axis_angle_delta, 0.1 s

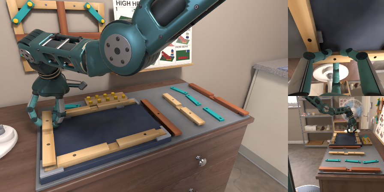R 623 99 56, 1 22 -98, -58 79 17, 31, tips 0 -22 152, 19 11 152, -24 14 154. Base. Camera 102 296 386, 55 -71 -44, -78 -62 3

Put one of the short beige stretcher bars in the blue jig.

position: -0.1 -0.1 -0.2; rotation: -0.87 -0.31 -0.38 0.1; gripper: 1.6; thumb: 0.0 0.5 -0.1; index: -0.7 -0.4 -0.3; middle: 2.1 -1.2 -1.0
base: 0.0 0.0 0.0
